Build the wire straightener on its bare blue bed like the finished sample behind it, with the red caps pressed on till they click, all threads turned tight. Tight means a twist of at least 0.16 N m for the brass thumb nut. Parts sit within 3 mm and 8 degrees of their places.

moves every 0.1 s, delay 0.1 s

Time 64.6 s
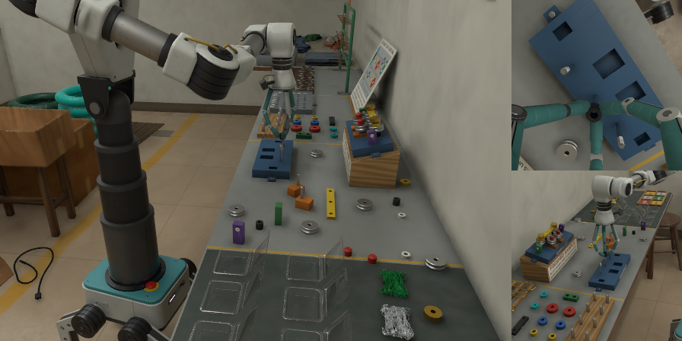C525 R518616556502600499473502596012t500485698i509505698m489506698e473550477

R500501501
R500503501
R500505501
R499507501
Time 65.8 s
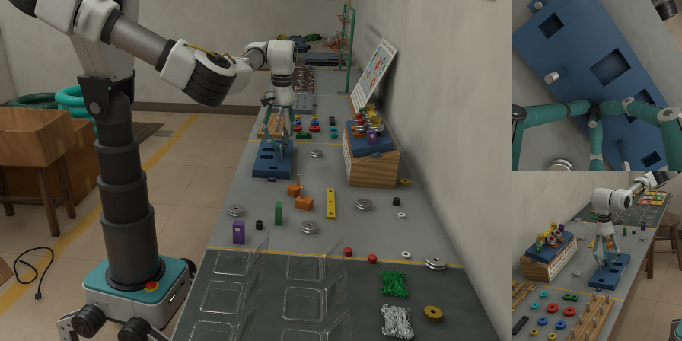C525 R518628556501600499473501596012t500485698i509505698m489505698e471554478

hold
Rt500510497i495495498m509489495
R499497500t500503499i498498499m503496498
R499488500t500499500i501500500m499500500
R499478500t500499500i501501500m499501500
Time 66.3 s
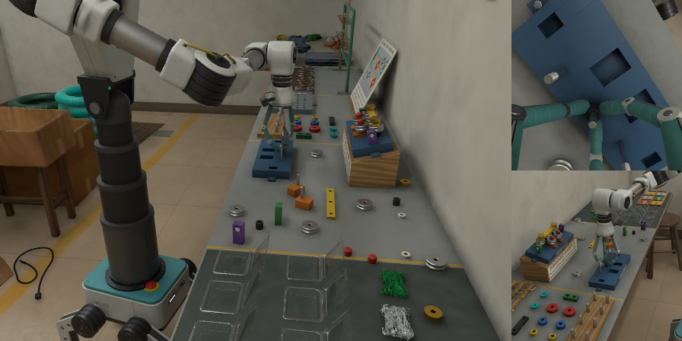C525 R518627556501600499472501596014t500483699i510505698m488506698e471554478

R499468498t500499500i502501500m499501500
R498464494t500498500i502501500m498501500
R497465487t500495500i507504500m494503500
R496469480500499501500t500493500i509506501m491505500
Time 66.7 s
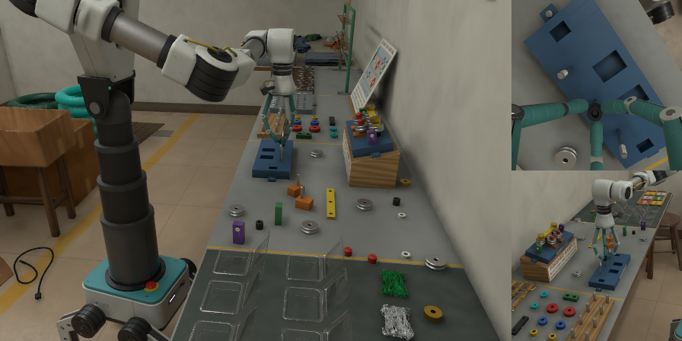C525 R518616555501600499472501596022t500480699i513507698m485508699e473550475

R494476473500498501500i508505501
R494482467500497501500t500498501i505503501m497502501
R492490460500496500500m500501501
R491496453500495500500
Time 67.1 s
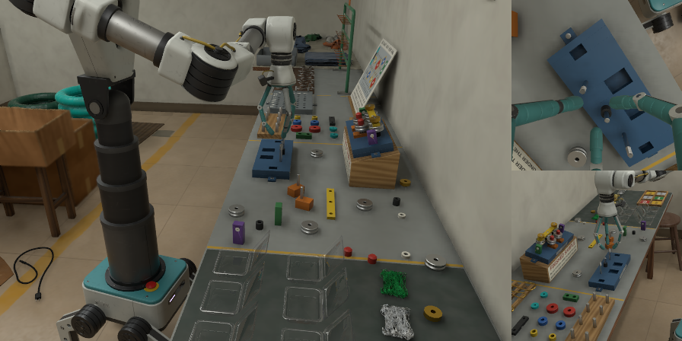C525 R516610544501600500470501595037t500475700i521512699m478512700e472549464

R489501445500494500500
R488505439499494501500
R487506436499493501500
R487507434499492501500t500499500
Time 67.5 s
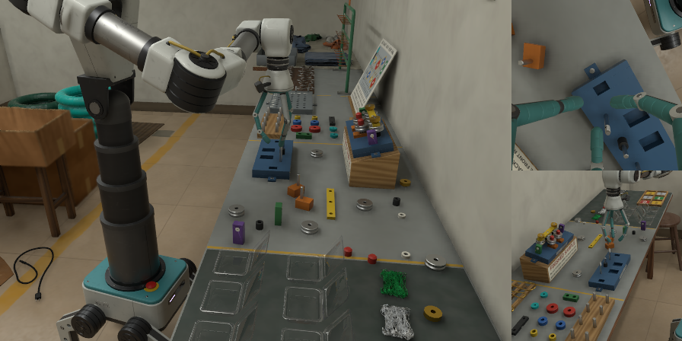C525 R512611524501600500463501593037t500475700i522512699m478513700e465549446

R487507434500492500500
R488507434500492500500
R488506434500492500500
R488506435500492501500
